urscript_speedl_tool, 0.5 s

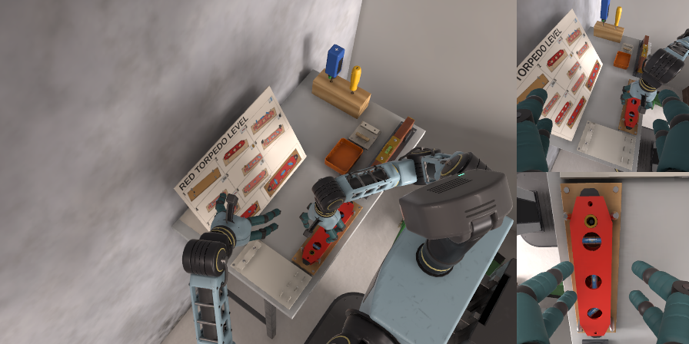R 141 1327 539, 0 100 -1, -79 0 61, 60, tips 19 -38 131, 19 38 131, -19 38 131, -19 -38 131. L -57 1024 456, 32 63 70, 93 -9 -35, 112, tips 19 66 131, 19 -66 131, -19 -66 131, -19 66 131. Base. Camera 2204, -3 88 48, 100 3 0

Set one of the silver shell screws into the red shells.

speedl(in_tool([0.000, 0.000, 0.000, 0.00, 0.00, 0.00]), a=5) # right
rq_move(0) # right
set_thumb([0.000, -0.051, -0.001]) # right
set_index([0.000, 0.051, -0.001]) # right
set_middle([0.000, 0.051, -0.001]) # right
set_ring([0.000, -0.051, -0.001]) # right
speedl(in_tool([0.000, 0.000, 0.000, 0.00, 0.00, 0.00]), a=5) # left
rq_move(0) # left
set_thumb([0.000, 0.000, 0.000]) # left
set_index([0.000, 0.000, 0.000]) # left
set_middle([0.000, 0.000, 0.000]) # left
set_ring([0.000, 0.000, 0.000]) # left
set_base([0.000, 0.000, 0.000])
